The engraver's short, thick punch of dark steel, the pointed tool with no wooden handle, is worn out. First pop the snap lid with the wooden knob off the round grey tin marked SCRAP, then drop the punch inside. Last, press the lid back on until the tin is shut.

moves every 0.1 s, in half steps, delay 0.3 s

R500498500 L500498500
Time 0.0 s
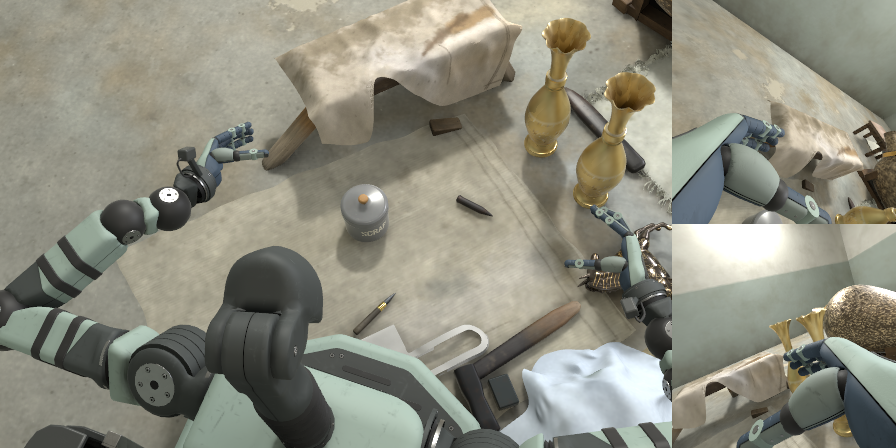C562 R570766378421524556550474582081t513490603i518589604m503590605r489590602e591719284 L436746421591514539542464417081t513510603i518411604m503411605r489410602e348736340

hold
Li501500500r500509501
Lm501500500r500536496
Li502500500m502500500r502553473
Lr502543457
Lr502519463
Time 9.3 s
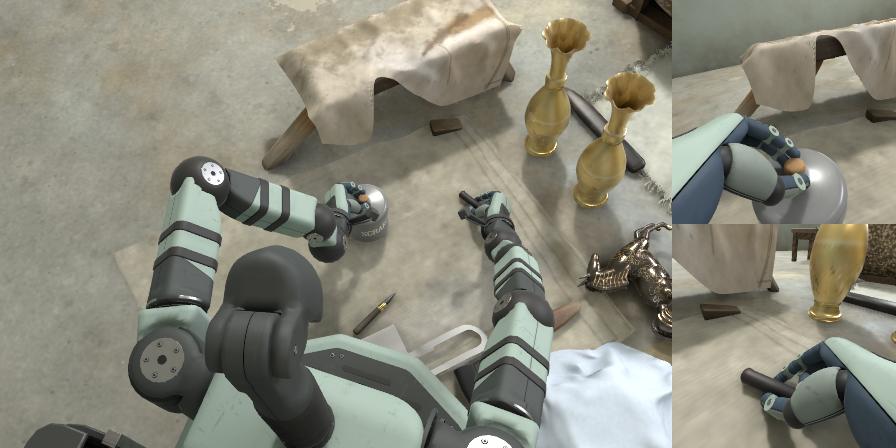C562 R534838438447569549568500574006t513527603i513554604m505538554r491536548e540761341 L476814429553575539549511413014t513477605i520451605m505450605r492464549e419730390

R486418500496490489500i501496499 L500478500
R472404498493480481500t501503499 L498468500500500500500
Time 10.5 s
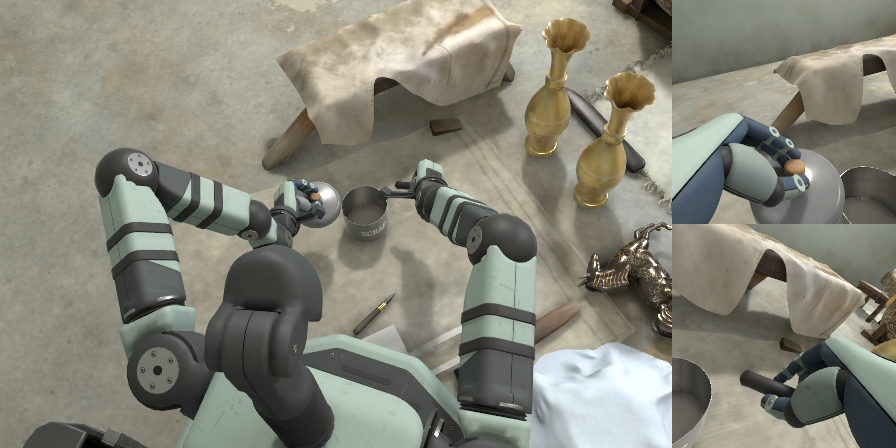C562 R495808432469593518529492595005t512527604i513552604m505538554r491536548e525718351 L448801423553575539549511413014t512478604i520451605m505450605r492464548e394711384

R444504494497492491500i501495499e467524503 L483494495
R464502495499494496500e479518503
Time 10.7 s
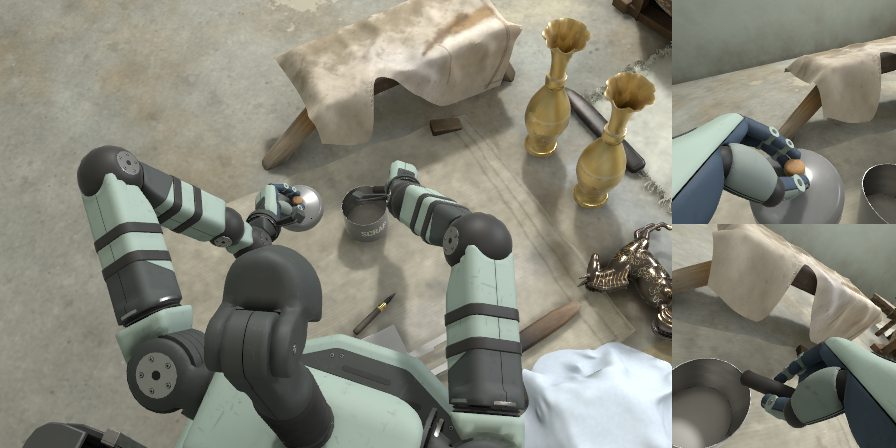C562 R484808431474596514523492597005t512527604i513552604m505538554r491536548e519720352 L441800422553575539549510413014t512478604i520451605m505450605r492464548e391707382

R484500498
R496498499
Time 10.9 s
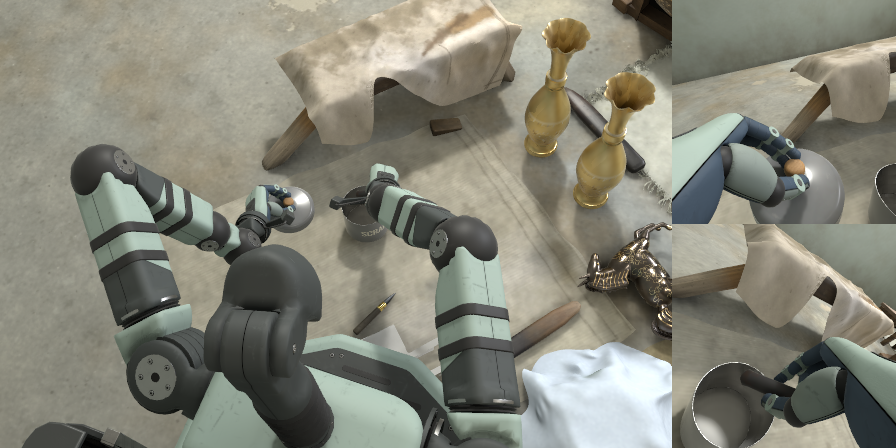C562 R478809430477597512519493598005t513528604i513553604m505538554r491536548e516722352 L439800422553575539549510413014t512478604i520451605m505450605r492464548e391706381

hold
hold
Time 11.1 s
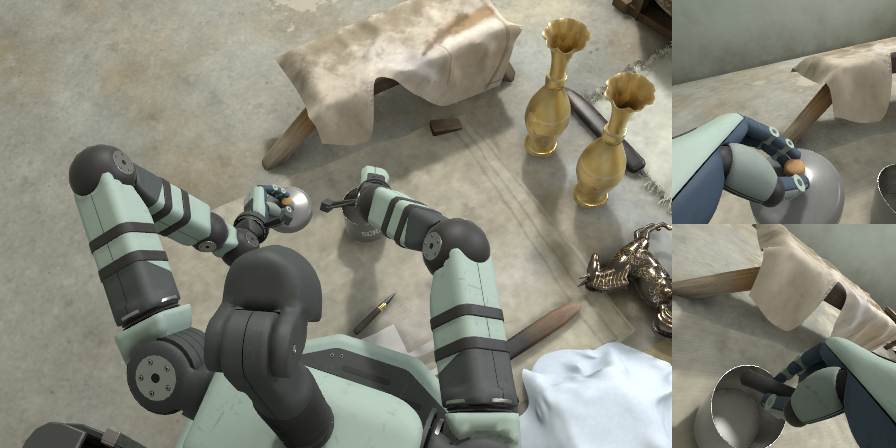C562 R476809429478597511518493598005t513528604i513552605m505538554r491536548e515723352 L439800422553575539549510413014t512478604i520451605m505450605r492464548e391706381

R495516505e498526500
R490536511500500502500e492554501
R491552507e494570499 L500500500
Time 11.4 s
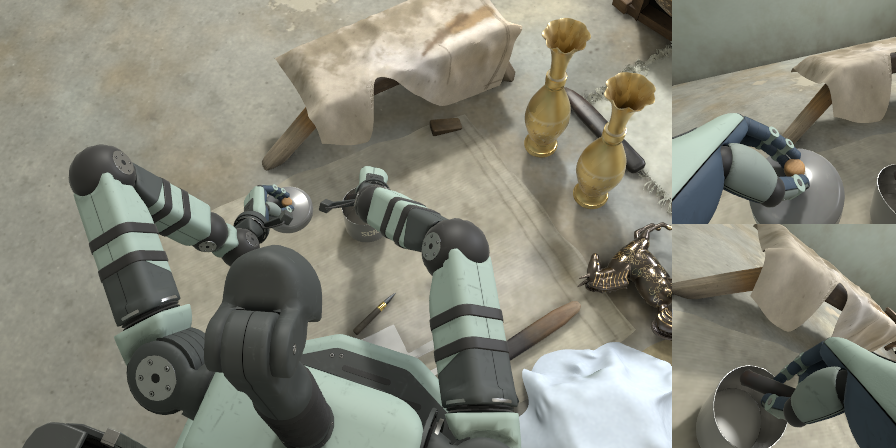C562 R475809429478597511518493598005t513528604i513552605m505538554r491536548e515723352 L439800422553575539549510413014t512478604i520451605m505450605r492464548e391706381

R496554501e499568496
R500544498500500500500e499552494
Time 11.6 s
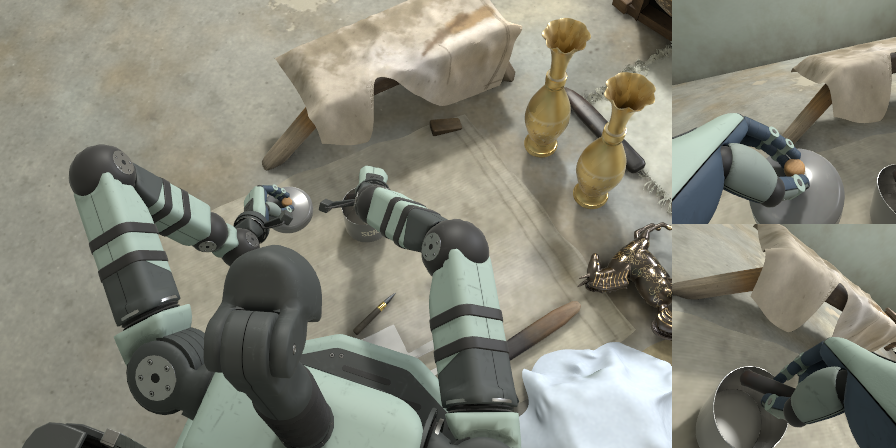C562 R475812430478597511518493598005t513527604i513552605m505538554r491536548e514729353 L439800422553575539549510413014t512478604i520451605m505450605r492464548e391706381

R500532498t500504499i500496499e495538495
R502514500t500501500i500499500
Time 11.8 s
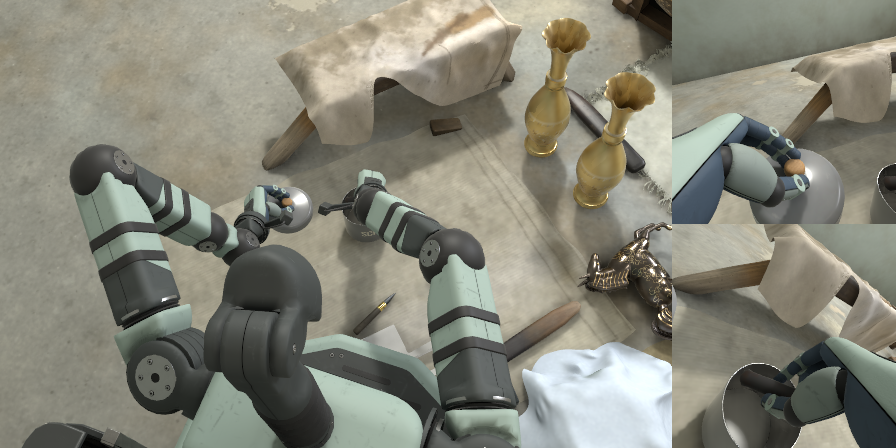C562 R474818431477597511518493598005t513527604i513552605m505538554r491536548e514736352 L439800422553575539549510413014t512478604i520451605m505450605r492464548e391706381

Rt500499500i500501500
hold
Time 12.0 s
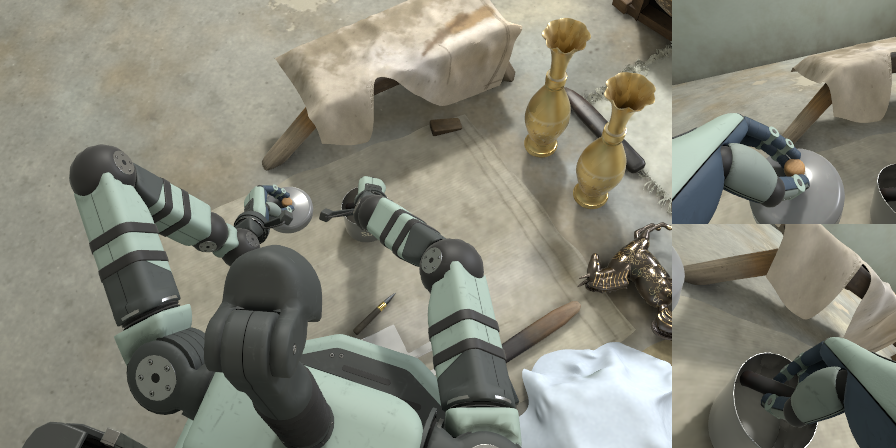C562 R474822431477597510518494598005t513527604i513552605m505538554r491536548e513740352 L439800422553575539549510413014t512478604i520451605m505450605r492464548e391706381

Rt500499500i500501500
Rt500495500i500504500m500499502r500499502
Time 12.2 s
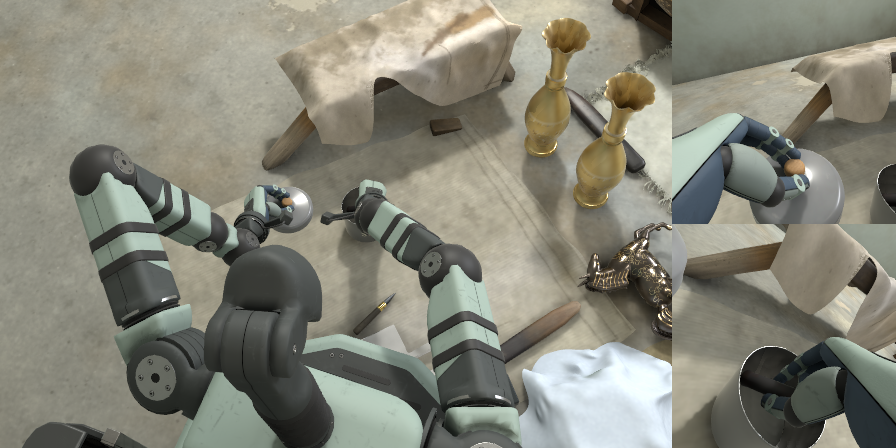C562 R474824431477597511518494598006t513527604i513553605m505538554r491536548e513741351 L439800422553575539549510413014t512478604i520451605m505450605r492464548e391706381

Rt500494500i500505500m500499504r500499504 Lt502492499m500503499
Rm500498504r500499505
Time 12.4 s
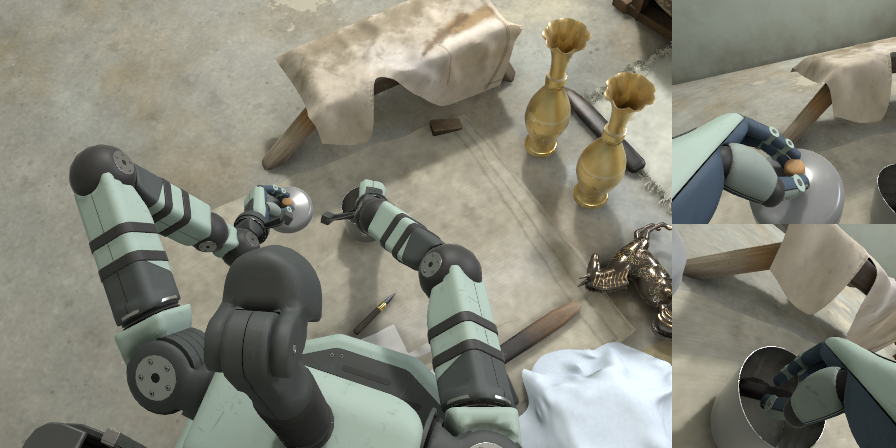C562 R474824431477597511518493598007t512526604i513554605m505538554r491536548e513740351 L439800422553575539549510413014t512478604i520451605m505450605r492464548e391706381

R500494500m500500505r500499504
R500474500i499501501m500500505r500499503 Lt501494499i500503499m500502499
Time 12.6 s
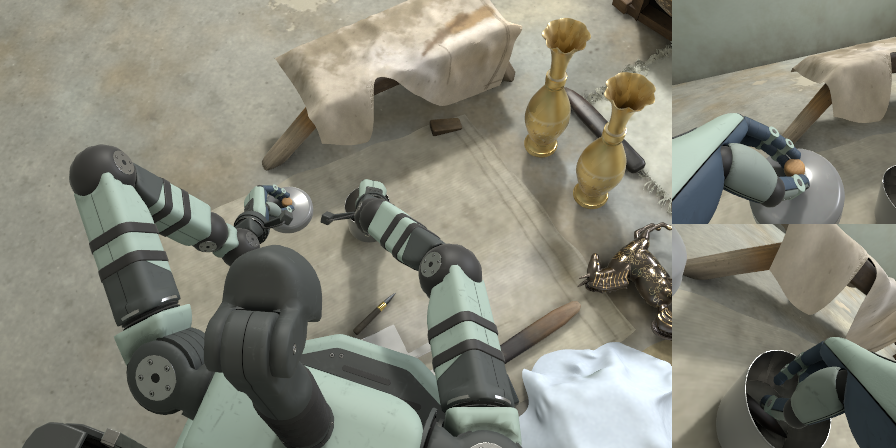C562 R474824431477597511518493598011t512523604i513557605m505537556r492535550e513740352 L439800422553575539549510413014t512478604i520451605m505450605r492464548e391706381

R500450500r500500502 Lr500501501
R500436498
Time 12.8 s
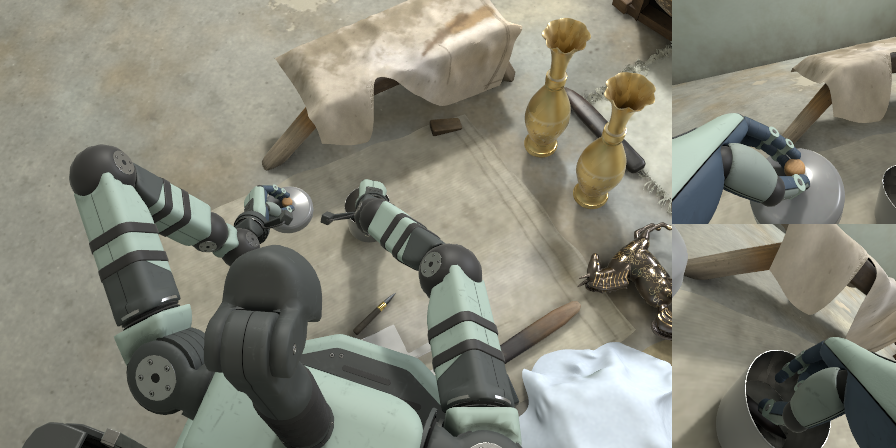C562 R474824431477597511518493598013t512521604i513558605m505536558r492534553e513740352 L439800422553575539549510413014t512477605i520451605m506450605r492464548e391706381

R500438498t500499501
R500460500
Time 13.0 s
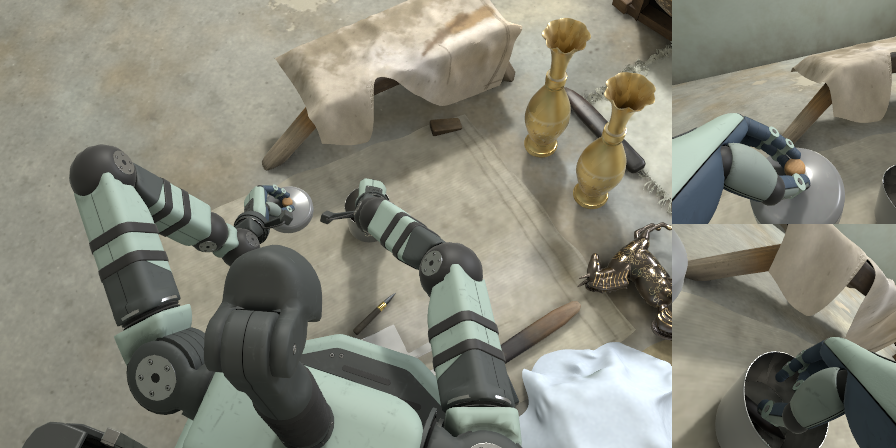C562 R474820431477597511518493598014t512521604i513559605m505536561r492534554e515736352 L439800422553575539549510413014t512478605i520451605m506450605r492464548e391706381

hold
hold
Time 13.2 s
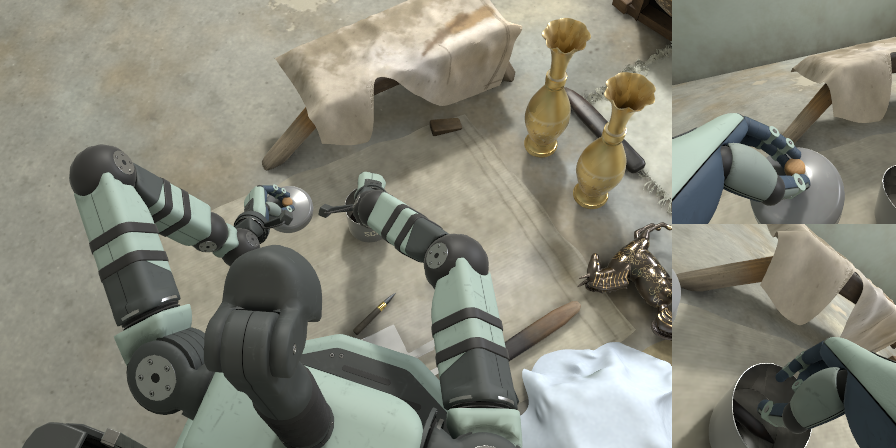C562 R474813431477597511518493598015t512521604i512559606m505536562r492534555e517730353 L439800422553575539549510413014t512478605i521451605m506450605r492465549e391706381

hold
R516480498t500498500i500502500
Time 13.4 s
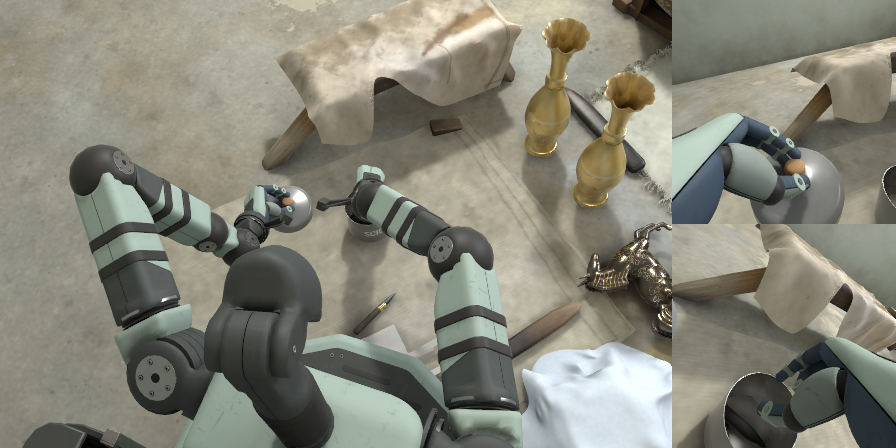C562 R474810431477597511518493598015t512520605i512559606m505536562r492534555e517729353 L439800422553575539549510413014t512478605i521451605m506450605r492465549e391706381

R535460495502500500500t500495500i500505500 L502498500
R556452492510502500500t500491500i500508500 L517500505500500498500
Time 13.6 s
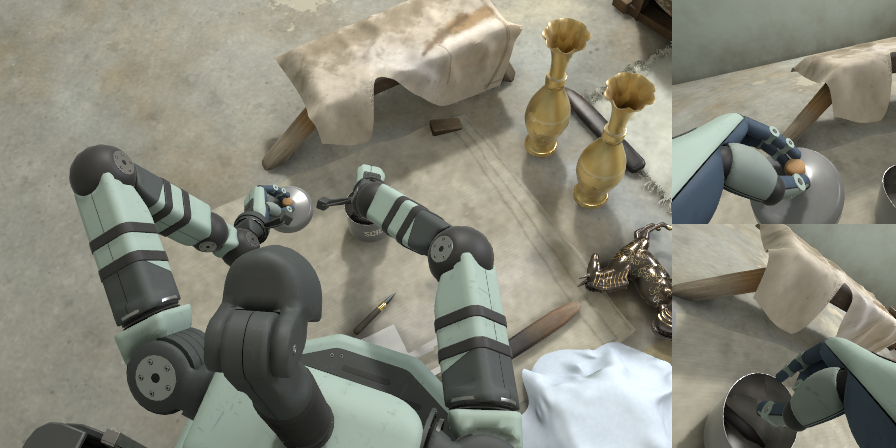C562 R474810431477597511518494598015t512520605i512559606m505536562r492534555e517729353 L439800422553575539549510413014t512478605i521451605m506450605r492465549e391706381

R572456491518504501500t500489500i500510500 L537506510499500496500
R585462489524506502500i500508500e590472481 L556508515497500493500
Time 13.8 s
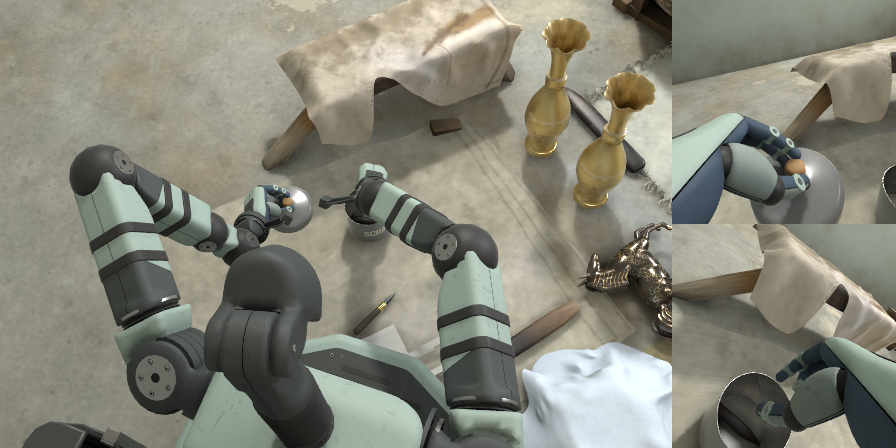C562 R478806431477597511518493598018t512518605i512561606m505536562r492534555e521725352 L439800422553575539549510413014t512478605i521451605m506450605r492465549e391706381

R589468487528506500500e591482475 L568510516497500493500
R589472487532506501500e579484474 L568510516499500494500
